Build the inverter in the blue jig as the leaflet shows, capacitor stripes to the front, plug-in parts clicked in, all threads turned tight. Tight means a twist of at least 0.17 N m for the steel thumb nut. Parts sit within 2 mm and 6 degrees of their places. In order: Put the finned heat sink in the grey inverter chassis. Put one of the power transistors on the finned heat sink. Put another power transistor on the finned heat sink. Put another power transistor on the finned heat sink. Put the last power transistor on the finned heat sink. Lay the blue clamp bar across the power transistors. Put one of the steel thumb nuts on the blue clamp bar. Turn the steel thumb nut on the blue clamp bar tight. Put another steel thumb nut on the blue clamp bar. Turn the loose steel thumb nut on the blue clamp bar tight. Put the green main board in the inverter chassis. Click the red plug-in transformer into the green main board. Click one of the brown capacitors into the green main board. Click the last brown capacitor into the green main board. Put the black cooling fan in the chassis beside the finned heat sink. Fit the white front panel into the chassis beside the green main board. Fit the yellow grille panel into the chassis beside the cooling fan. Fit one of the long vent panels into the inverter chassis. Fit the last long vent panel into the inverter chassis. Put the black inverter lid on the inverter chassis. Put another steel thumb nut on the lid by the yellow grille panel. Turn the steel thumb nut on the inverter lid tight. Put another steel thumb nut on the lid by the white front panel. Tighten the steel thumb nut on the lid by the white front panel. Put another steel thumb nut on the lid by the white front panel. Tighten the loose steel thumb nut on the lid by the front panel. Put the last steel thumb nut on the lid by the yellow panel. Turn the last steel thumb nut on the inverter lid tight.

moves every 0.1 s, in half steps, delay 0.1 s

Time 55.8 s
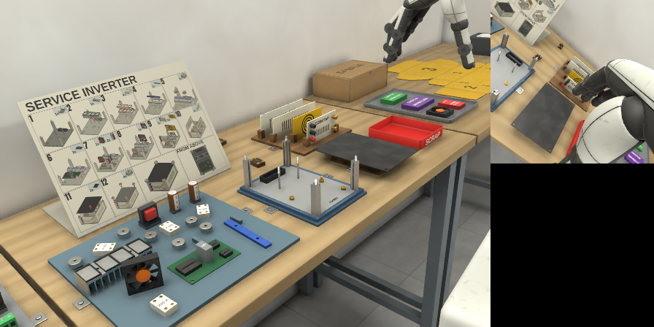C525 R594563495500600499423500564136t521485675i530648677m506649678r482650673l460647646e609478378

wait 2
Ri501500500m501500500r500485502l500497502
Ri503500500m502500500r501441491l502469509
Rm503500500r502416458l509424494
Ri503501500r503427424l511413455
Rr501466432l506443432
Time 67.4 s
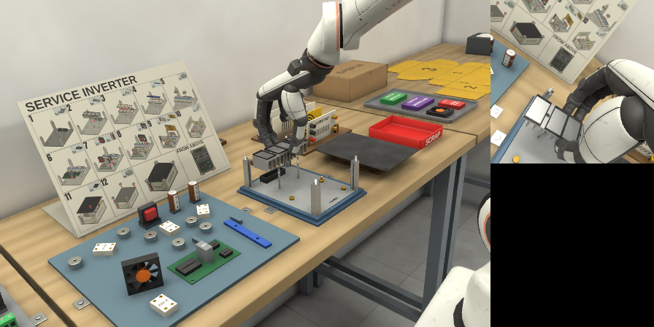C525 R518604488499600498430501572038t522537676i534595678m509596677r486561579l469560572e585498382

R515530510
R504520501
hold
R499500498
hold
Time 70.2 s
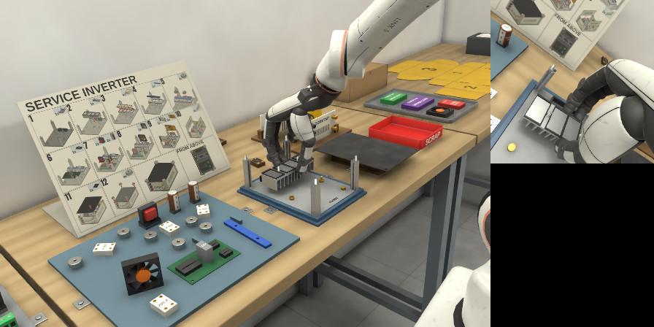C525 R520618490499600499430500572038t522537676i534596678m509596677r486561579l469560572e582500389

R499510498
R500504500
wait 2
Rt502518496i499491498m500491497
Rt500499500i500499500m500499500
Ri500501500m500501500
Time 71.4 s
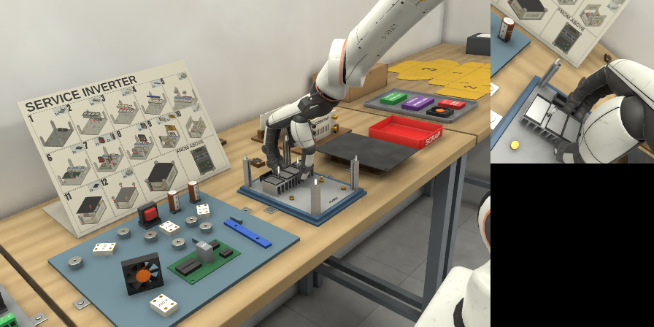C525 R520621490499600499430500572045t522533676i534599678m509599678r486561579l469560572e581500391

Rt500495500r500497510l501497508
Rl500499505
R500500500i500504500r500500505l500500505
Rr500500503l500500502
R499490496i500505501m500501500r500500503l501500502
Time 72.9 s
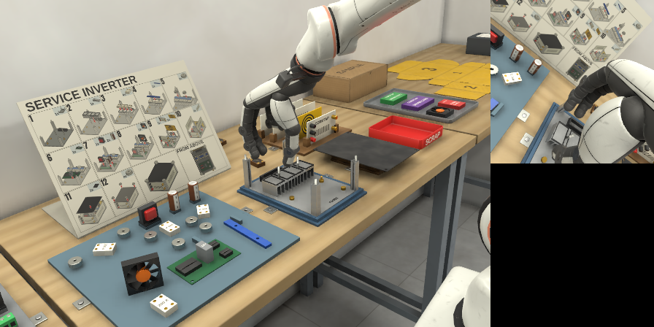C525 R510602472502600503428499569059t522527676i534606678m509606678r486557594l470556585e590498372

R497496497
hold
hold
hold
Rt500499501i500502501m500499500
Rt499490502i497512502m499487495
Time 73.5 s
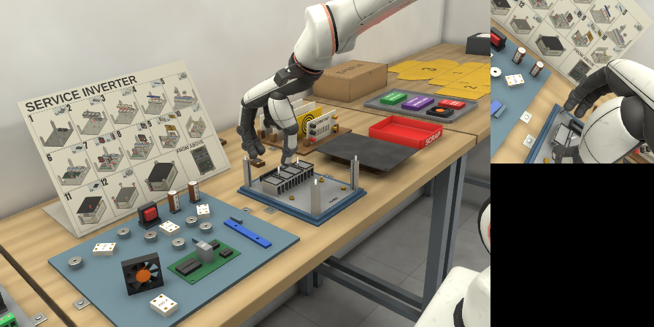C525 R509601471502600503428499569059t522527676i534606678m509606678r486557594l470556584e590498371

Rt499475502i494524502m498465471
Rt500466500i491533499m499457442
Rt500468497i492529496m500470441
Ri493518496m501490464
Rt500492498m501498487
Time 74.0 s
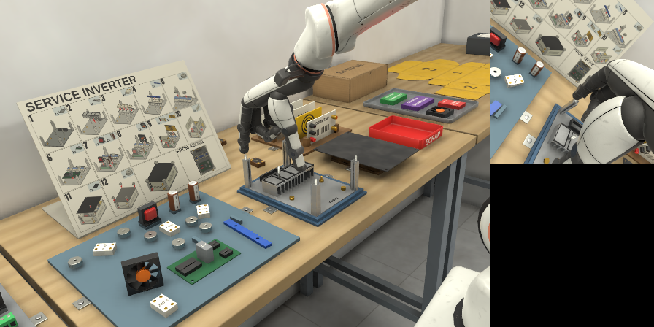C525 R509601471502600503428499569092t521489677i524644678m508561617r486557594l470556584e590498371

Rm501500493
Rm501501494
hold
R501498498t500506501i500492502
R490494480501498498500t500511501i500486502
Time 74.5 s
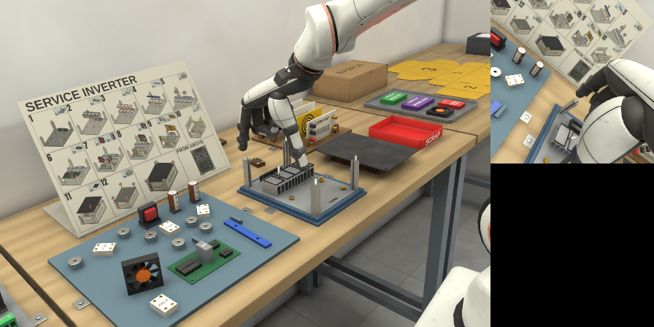C525 R509601471502600503428499569099t521485675i521648676m509562606r486557594l470556584e590498371

R475490455t500515501i500483501
R461490428503496497500t500513500i500487500
R449496411505494496500t500512500i500489500
R445502401505494496500t500513500i500487500
R441506396503494497500t500513500i500487500
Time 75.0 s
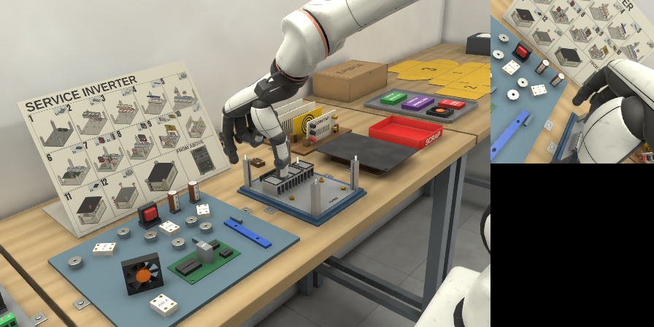C525 R499600454505600507426499567068t521505677i521626678m509562606r486557594l470556584e595498367

R442508398501494496500t500512500i500488500
R442510398501494496500t500510500i500488500
R443512398503494497500t500510500i500488500
R443512396503494497500t500510500i500489500
R442514398501494498500t500510500i500495500
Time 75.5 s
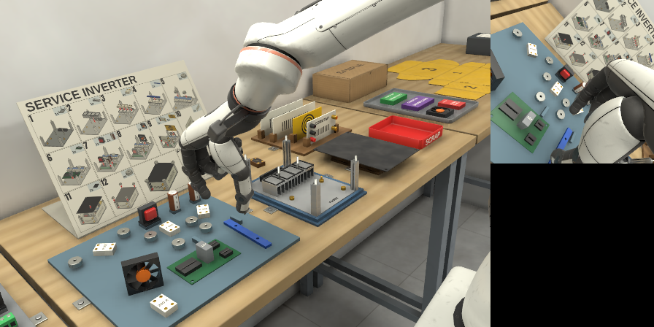C525 R484602427509599513422499563040t521522677i521606678m509562606r486557594l470556584e598498369

R442516400501494498500t500499500
R445518401501494498500t501510499i501487498m500500497r500501497l500500498
R449518409501494496500t500502500i500498500m499500500r499500500l500500501
R458518425501494498500t500505500l500500501
R469516444499496498500r500500501l500500501
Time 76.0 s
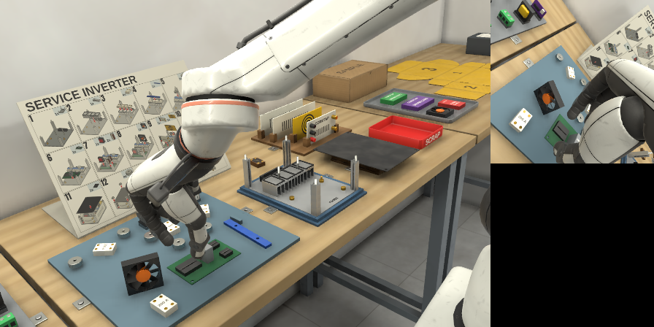C525 R468606400511598518419499559026t522532676i522597677m509562604r486557593l470556584e586498372

R482514466
R491510484498498501500
R498506494
hold
hold
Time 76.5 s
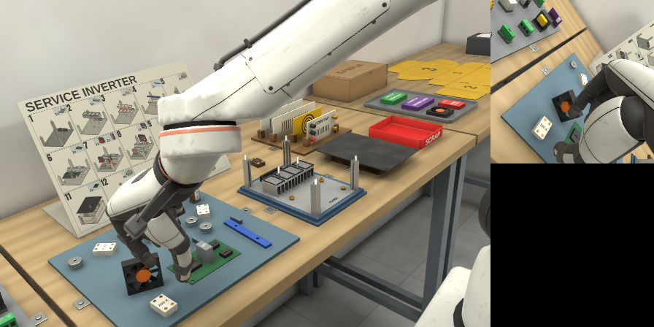C525 R464610393512598518418499557028t521532677i522600678m508562606r486557594l470556585e579498372

hold
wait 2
R503500503
R504500505
hold
R502498501
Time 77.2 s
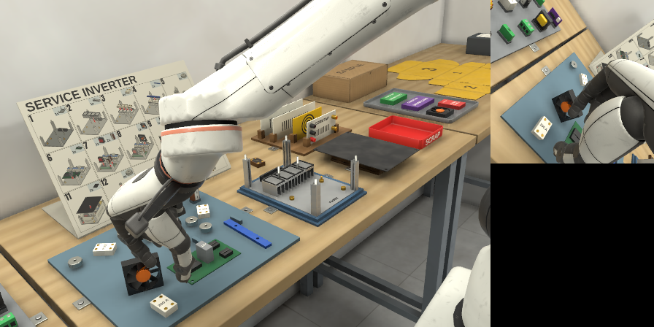C525 R465610394512598518418499557028t521532677i522600678m508562606r486557594l470556585e579498372

hold
R502500499
R495522497
R486550496
R486562496
R491556496
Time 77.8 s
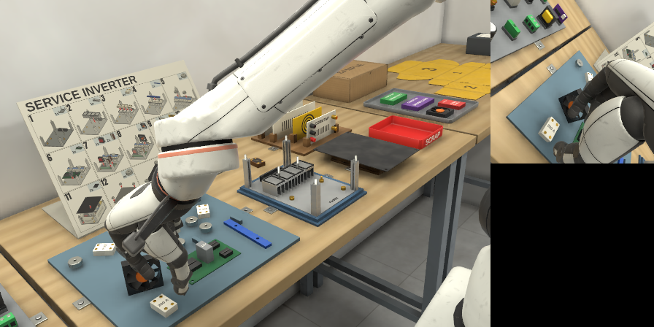C525 R462617393512598518418500557028t521532677i522600678m508562606r486557594l470556585e575499372

R496540499
R500524500
R502510499
hold
hold
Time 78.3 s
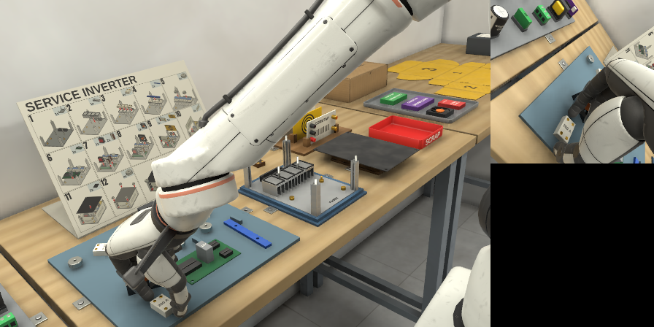C525 R461625393512598518418499557028t521532677i522600678m508562606r486557594l470556585e568500371

Rt500502500i499499500
Rt500505500i499495500
Rt500505500
Rt500501500i500495500
Rt500499500i500494500
Rt500499500i500494500
Ri500494500
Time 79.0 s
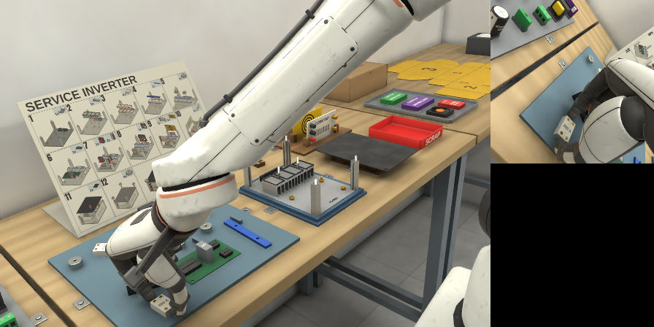C525 R461625392512598518418499557023t521534677i522595678m508562605r486557594l470556585e568500371

Ri500494500
Ri500493500
Rt500504499i500496499
Rt501509499i501494498m500500497r500500498l501500498
Rt501513498i501493497m501499495r500500496l501501496
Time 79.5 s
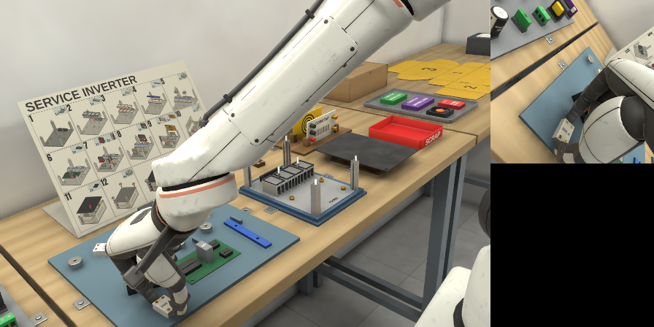C525 R461625393511598518418499557022t521532677i522589679m508562606r486557594l470556585e568500371

R502498501m501499495r500500496
R503476503t501512498i501491498m500500495r500500496l501501496
R504448507m500500495r500500496l501501497
R515426523r500500496l501501497
R530418546500502500500m500500496r500501496l500501497
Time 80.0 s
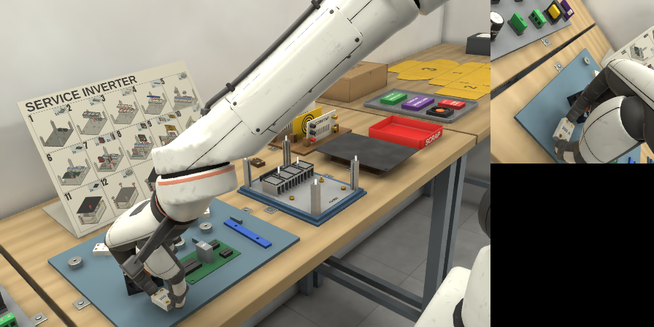C525 R462620393511598518418499557019t521535677i522589679m509562599r486557588l470557579e571500371

R545426568m500500496r500501496l500500497
R555442584m500500496r499501496l500500497
R560458593499502498500m500500496r499501496l500501497
R561466597
R564476598502502499500m500501497r500502498l500501498
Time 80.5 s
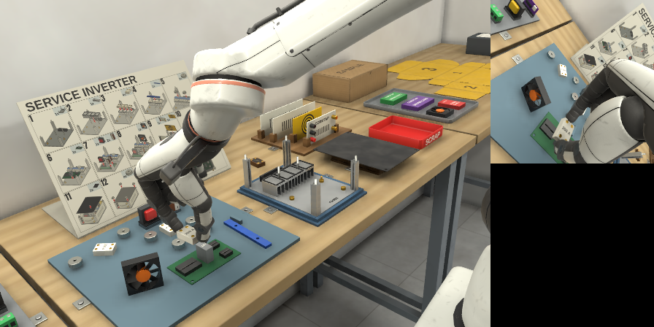C525 R474603412511598517418500558019t521535677i522589679m509562593r486558582l470558574e591498372

R564482598502504499500
R564486598m500502498r500502499
R564490600
R564494600504502499500
R564496600504504499500
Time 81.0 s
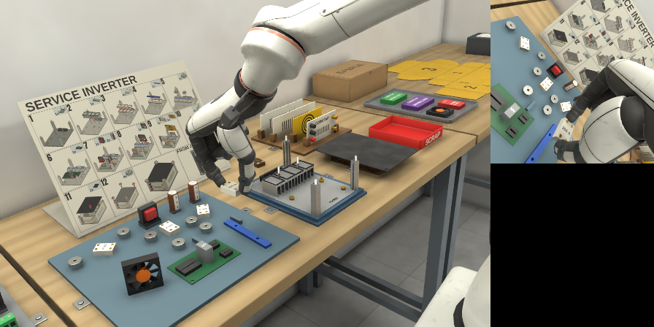C525 R491598439512598516419500559020t521535677i522589679m510564589r486560580l469559573e599498367

R564500600
R562504601
R564506600502502499500
R564508600502504499500
R564510600
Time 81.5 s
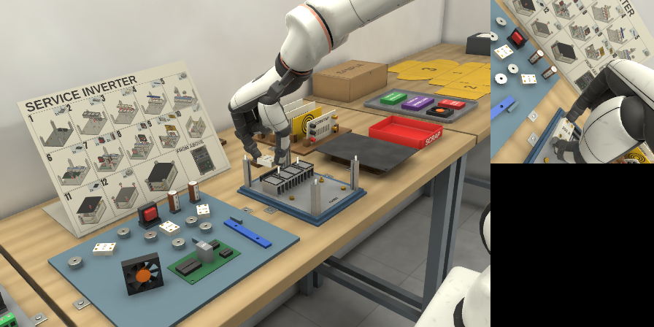C525 R508598466511598515420500561021t521535677i522589679m510564589r486560580l469559572e594498367

R564514600
R561520595501502498500
R556524586
R542530565504502499500
R526536540504502499500
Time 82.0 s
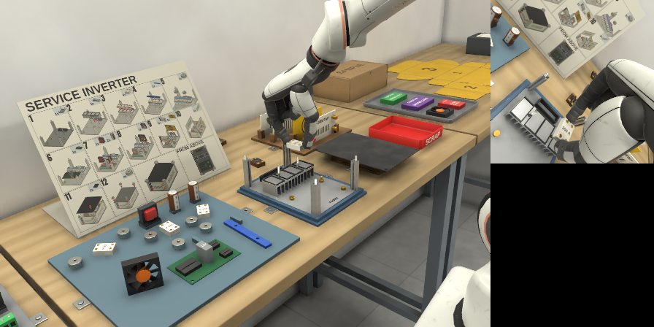C525 R524603492512598515421500562021t521535677i522589679m510564589r486560580l469559572e586498379

R511542516
R503544503
R501536498
R499524498
R499510498
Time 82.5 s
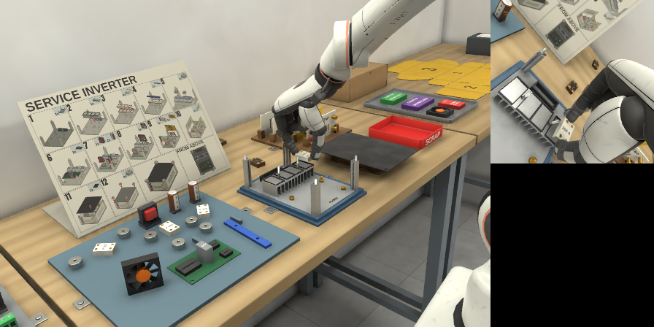C525 R528613498512598516422500562021t521535677i522589679m510564589r486560580l469559572e583499387

hold
hold
hold
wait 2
R499500496
hold
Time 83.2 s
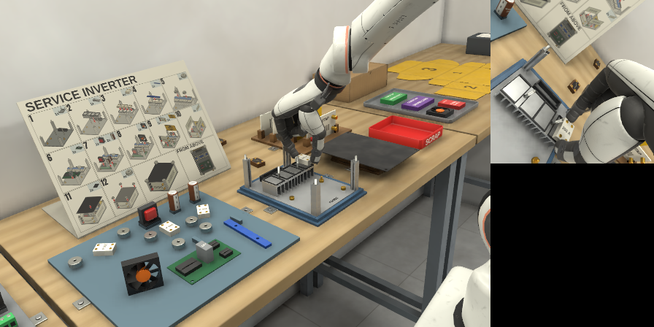C525 R528615497512598516422500562021t521535677i522589679m510564589r486560580l469559572e583499387

hold
hold
R498498501499502502500
R495496504499504502500
hold
R498498501500502500500
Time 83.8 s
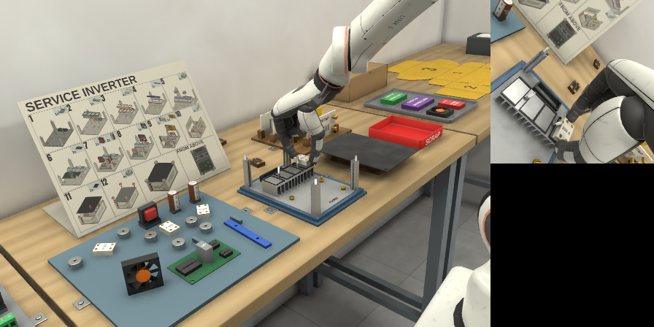C525 R527615498512598515423499564021t521535677i522589679m510564589r486560580l469559572e583499388

hold
hold
hold
R502500499
R502506499498500501500
R502510499
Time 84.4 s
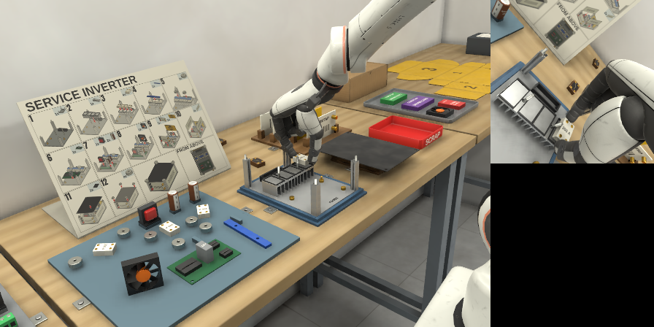C525 R527615498512598515423499564021t521535677i522589679m510564589r486560580l469559572e583499388

R500510500
R500506500
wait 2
Rt500505499i501495499
Rt501500500i500499500
Rt500499500i500501500
Rt500498500i500502500
